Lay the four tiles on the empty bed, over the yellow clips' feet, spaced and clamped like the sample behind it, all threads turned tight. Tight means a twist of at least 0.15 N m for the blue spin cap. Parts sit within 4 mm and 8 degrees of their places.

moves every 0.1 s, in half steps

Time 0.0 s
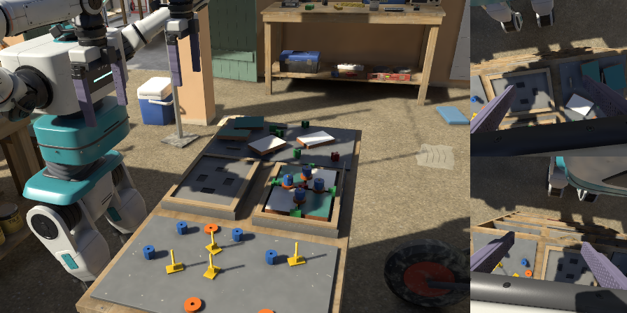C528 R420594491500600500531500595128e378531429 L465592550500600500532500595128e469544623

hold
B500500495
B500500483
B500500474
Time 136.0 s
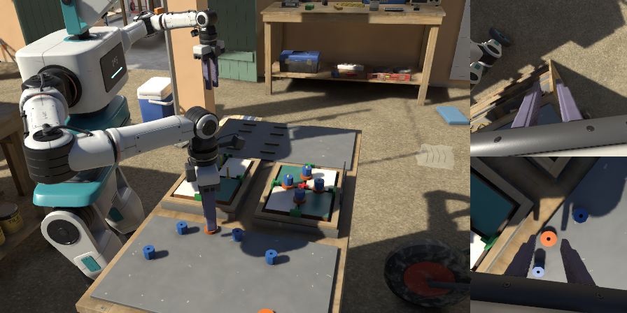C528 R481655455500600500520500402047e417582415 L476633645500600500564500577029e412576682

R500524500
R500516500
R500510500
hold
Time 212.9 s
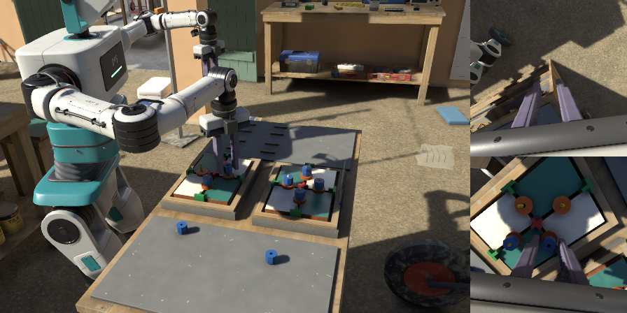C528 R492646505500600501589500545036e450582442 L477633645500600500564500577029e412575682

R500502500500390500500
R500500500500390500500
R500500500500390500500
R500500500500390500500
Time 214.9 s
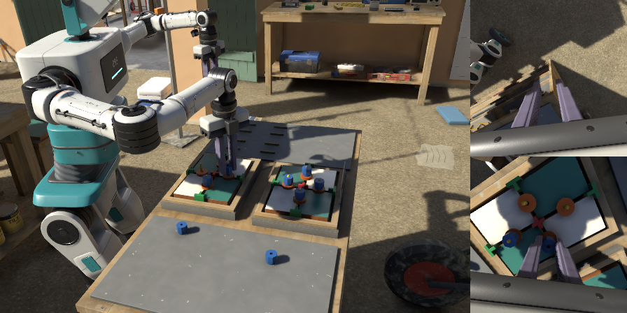C528 R492647505500600501589499546024e450583442 L477633645500600500564500577029e412577682

R500500500499610502500
R500500500500612500500e500496500
R500500500500612500500
R500500500500610500500
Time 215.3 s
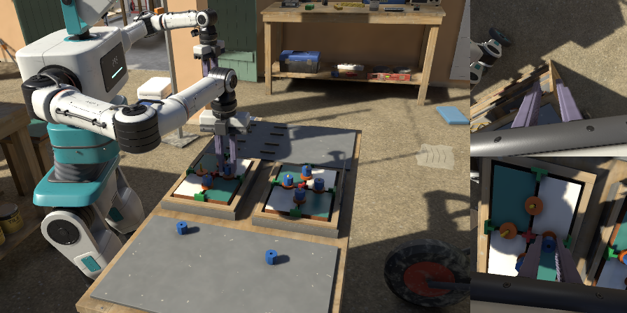C528 R492647505500600500593500464024e450582442 L477633645500600500564500577029e412576682

R500500500500610500500
R500500500500612500500
R500500500500612500500
R500500500500610500500
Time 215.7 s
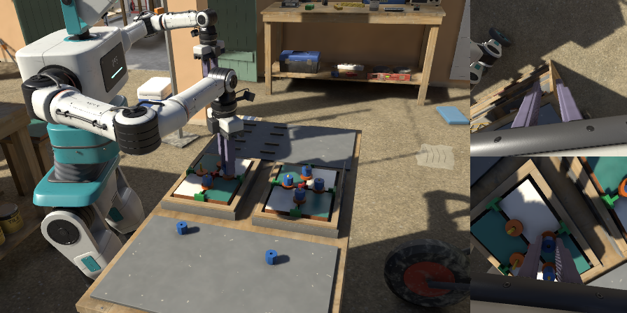C528 R492647505500600500536500407024e450583442 L477633645500600500564500577029e412576682

R500500500500610500500e498496496
R500500500502610501500
R500500500500612500500
R499500502500612500500
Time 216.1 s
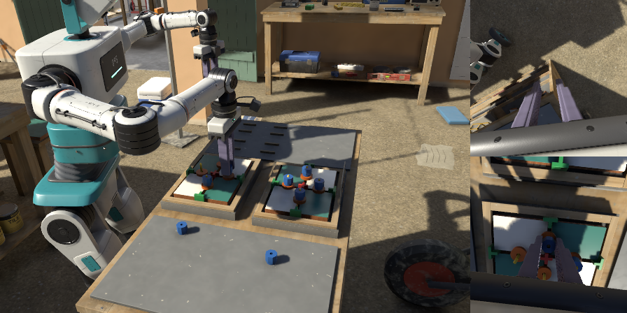C528 R492647505500600500455500411024e450583442 L477633645500600500564500577029e412576682

R499500502500610500500
R500500500502610501500
R500500500502610501500
R500500500500606500512
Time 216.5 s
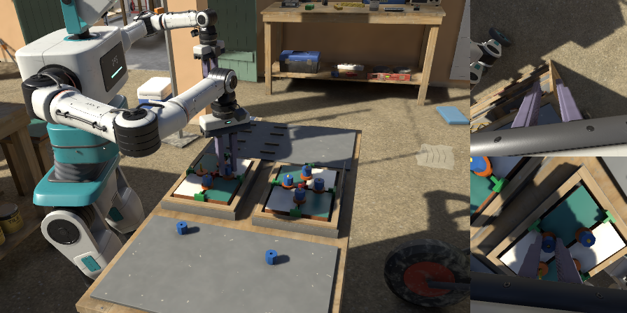C528 R492647505500600501404500474024e450584442 L477633645500600500564500577029e412576682

R500500500499580502500
R500500500500550500500e502492501
R500500500500524500500
hold
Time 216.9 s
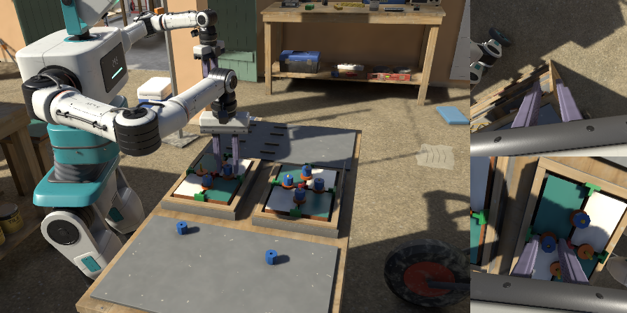C528 R492647505500600500401500516036e450584442 L476633645500600500564500577029e412577682

hold
hold
R500500500500500500500
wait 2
R500500500500454500500
R500500500500406500500
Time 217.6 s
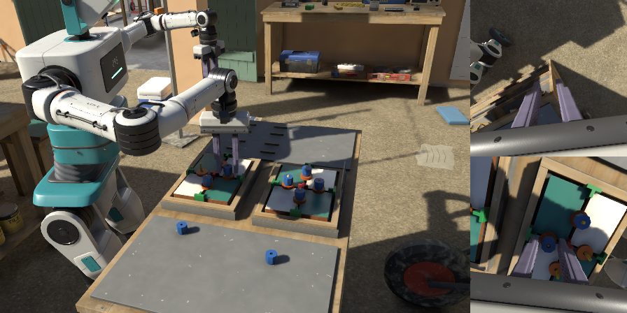C528 R492647505500600500400500503036e450584442 L477633645500600500564500577029e412576682

R500500500500390500500
R500500500501390498500
R500500500501390498500
R500500500500390500500
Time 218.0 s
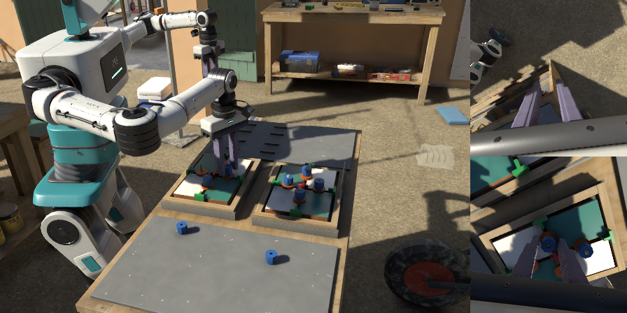C528 R492647505500600500431500428036e450584442 L477633645500600500564500577029e412576682

R500500500500390500500
R500500500500388500500
R500500500501388498500
R500500500501390498500
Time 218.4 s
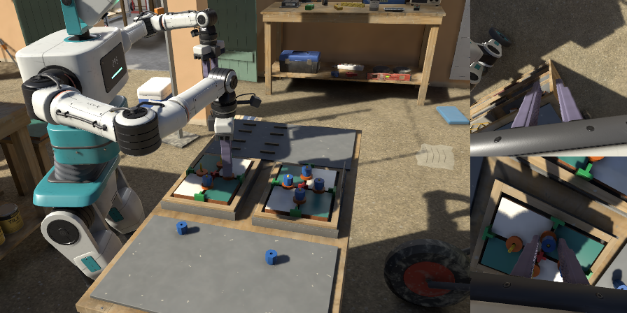C528 R492647505500600500507500400036e450584442 L477633645500600500564500577029e412576682

R500500500500390500500e500494500
R500500500500390500500
R502500501500390500500
R500502500500390500500
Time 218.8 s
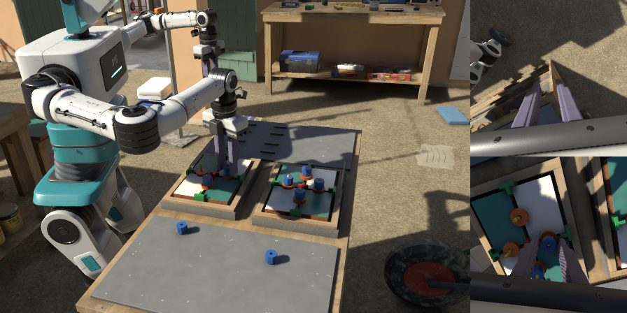C528 R492647505500600500579500438036e450583442 L476633645500600500564500577029e412576682

R500500500501388498500
R500500500501388498500
R500500500500390500500
R500500500500390500500
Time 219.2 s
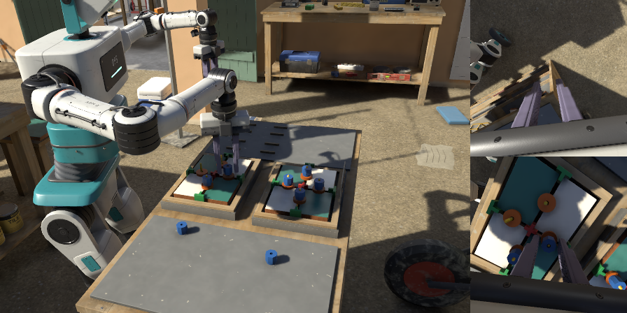C528 R492647505500600501598500517036e450583442 L476633645500600500564500577029e412576682

R500500500500390500500
R500498500500390500500e502490501
R500500500500388500500
R500500500500388500500
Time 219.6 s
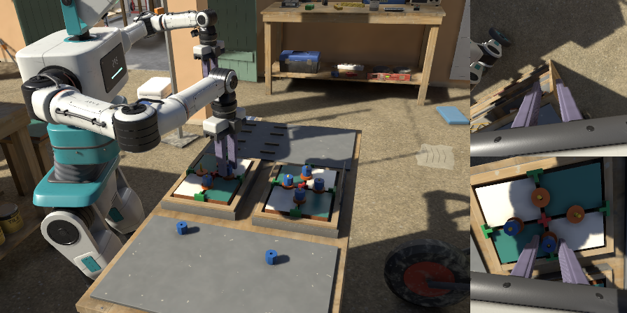C528 R492647505500600501553500585036e450582442 L476633645500600500564500577029e412577682

R500500500500390500500
R500500500500390500500
R500500500501390498500
R500500500501394498464
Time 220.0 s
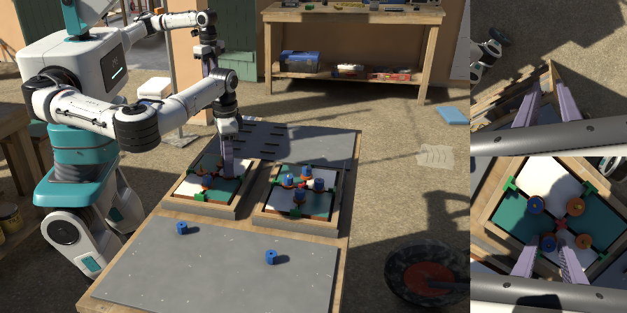C528 R492647505500600501472499596036e450582442 L477633645500600500564500577029e412577682

R500500500500420500500
R500500500500452500500
R500500500498478499500
R500500500498496499500
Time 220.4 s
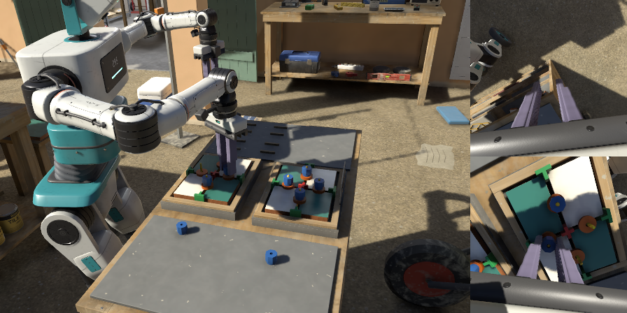C528 R492647505500600500436500577025e450582442 L477633645500600500564500577029e412577682

R500500500500514500500
R500500500500530500500
R500500500500538500500
R500500500500538500500
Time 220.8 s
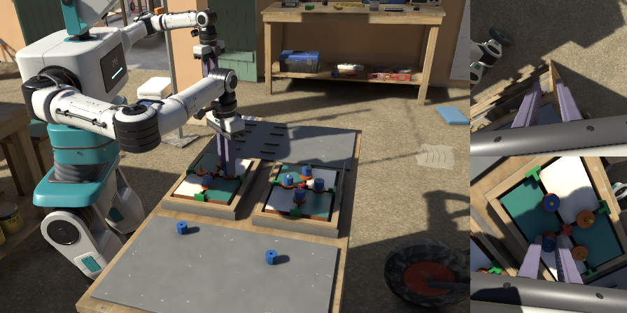C528 R492647505500600500451500587024e450582442 L477633645500600500564500577029e412577682

R500500500502536501500e500496500
R500500500502542501500
R500500500500568500500
R500500500500594500500
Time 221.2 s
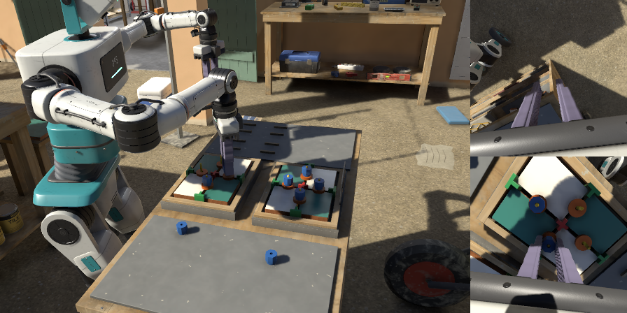C528 R492647505500600501487499599024e450582442 L477633645500600500564500577029e412576682

R500500500500608500500
R500500500500610500500
R500500500499610502500
R500500500502610501500e500498500
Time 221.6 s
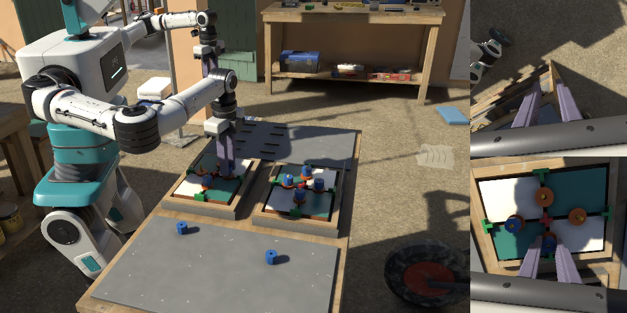C528 R492647505500600500555500584024e450583442 L476633645500600500564500577029e412576682

R500500500500612500500
R500500500500612500500
R500500500500610500500
R500500500500610500500
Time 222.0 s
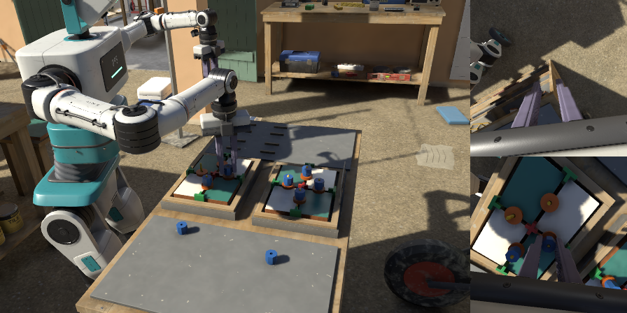C528 R492647505500600500600500505024e450583442 L477633645500600500564500577029e412576682

R500500500500612500500
R500500500500612500500e498496496
R500500500500610500500
R500500500500610500500
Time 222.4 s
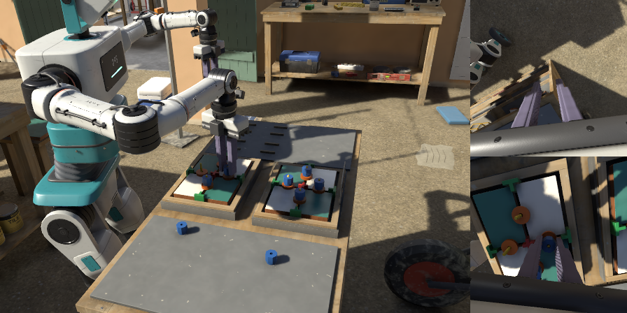C528 R492647505500600500570500429024e450583442 L477633645500600500564500577029e412576682

R500500500500610500500
R500500500500610500500
R500500500500612500500
R500500500500612500500
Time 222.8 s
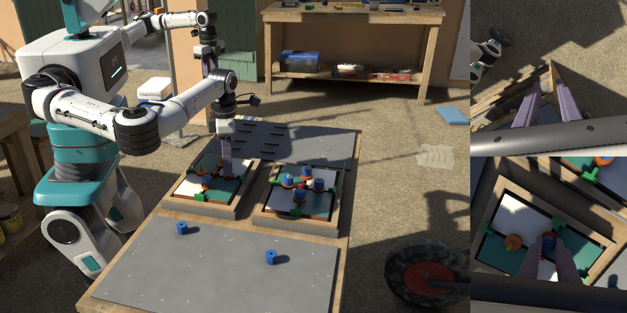C528 R492647505500600500494500400024e450584442 L477633645500600500564500577029e412576682

R500500500500610500500
R500500500500610500500e502494501
R500500500500612500500
R500500500500612500500
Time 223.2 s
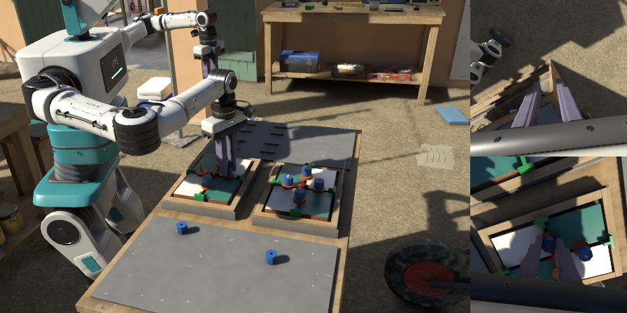C528 R492648505500600500422500438024e450584442 L476633645500600500564500577029e412577682

R500500500500610500500
R500500500499604502512
R500500500499580502500
R500500500500550500500
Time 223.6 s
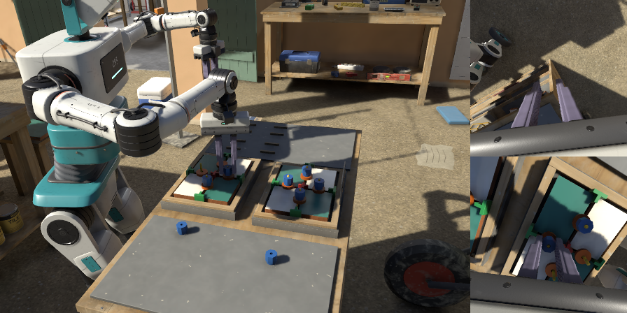C528 R492648505500600500400500506024e450584443 L477633645500600500564500577029e412577682

R500500500500524500500
hold
hold
hold
hold
